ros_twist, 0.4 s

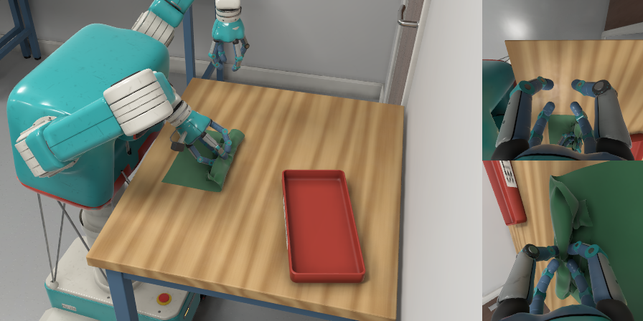R 381 -58 22, 70 5 -71, -55 67 -50, 20, tips 0 -15 121, 18 0 123, 0 18 123, -16 0 122. L 310 211 110, 1 0 -100, 66 75 1, 41, tips 0 27 123, 27 0 123, 0 -27 123, -27 0 123. Camera 730 -1033 856, -23 74 -64, 95 30 1

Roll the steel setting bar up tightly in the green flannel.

right_twist: {linear: {x: -0.006, y: -0.001, z: 0.014}, angular: {x: -0.01, y: 0.26, z: 0.00}}
right_gripper: {position: 0.056}
right_thumb: {thumb_x: 0.000, thumb_y: -0.053, thumb_z: 0.009}
right_index: {index_x: 0.061, index_y: 0.000, index_z: 0.015}
right_middle: {middle_x: 0.000, middle_y: 0.066, middle_z: 0.014}
right_ring: {ring_x: -0.061, ring_y: 0.000, ring_z: 0.013}
left_twist: {linear: {x: 0.000, y: 0.000, z: 0.000}, angular: {x: 0.00, y: 0.00, z: 0.00}}
left_gripper: {position: 0.040}
left_thumb: {thumb_x: 0.000, thumb_y: 0.000, thumb_z: 0.000}
left_index: {index_x: 0.000, index_y: 0.000, index_z: 0.000}
left_middle: {middle_x: 0.000, middle_y: 0.000, middle_z: 0.000}
left_ring: {ring_x: 0.000, ring_y: 0.000, ring_z: 0.000}
